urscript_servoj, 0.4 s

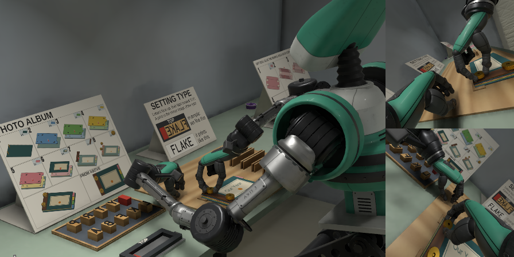R joints 89 26 -95 118 38 -84 89, 449 35 821, 1 1 -100, 99 13 1, 17, tips 15 32 124, 24 64 125, 6 65 125, -10 43 56, -22 42 51. L joints 43 31 -29 82 101 -68 -60, 540 71 806, -4 -51 -86, -25 84 -48, 12, tips 15 -33 124, 21 -61 126, 4 -61 125, -12 -61 122, -28 -64 109. Torso joints 190. Base. Camera -425 1378 1522, 55 -78 -31, -82 -57 0
servoj([1.5498, 0.4559, -1.6525, 2.0614, 0.6576, -1.4664, 1.5527]) # right
rq_move(210) # right
set_thumb([0.015, 0.032, 0.124]) # right
set_index([0.024, 0.064, 0.125]) # right
set_middle([0.006, 0.065, 0.125]) # right
set_ring([-0.010, 0.043, 0.056]) # right
set_little([-0.022, 0.042, 0.051]) # right
servoj([0.7469, 0.5346, -0.5110, 1.4295, 1.7594, -1.1932, -1.0506]) # left
rq_move(222) # left
set_thumb([0.015, -0.033, 0.124]) # left
set_index([0.021, -0.061, 0.126]) # left
set_middle([0.004, -0.061, 0.125]) # left
set_ring([-0.012, -0.061, 0.122]) # left
set_little([-0.028, -0.064, 0.109]) # left
set_torso([0.190])
set_base([0.000, 0.000, 0.0000])

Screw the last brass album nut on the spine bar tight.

servoj([1.5494, 0.1683, -1.6368, 1.7973, 0.8210, -1.9359, 2.1876]) # right
rq_move(251) # right
set_thumb([0.018, 0.045, 0.120]) # right
set_index([0.022, 0.057, 0.123]) # right
set_middle([0.006, 0.058, 0.122]) # right
set_ring([-0.010, 0.042, 0.056]) # right
set_little([-0.021, 0.042, 0.051]) # right
servoj([0.7421, 0.5281, -0.5152, 1.4152, 1.7561, -1.1914, -1.0627]) # left
rq_move(176) # left
set_thumb([0.012, -0.016, 0.126]) # left
set_middle([0.004, -0.061, 0.126]) # left
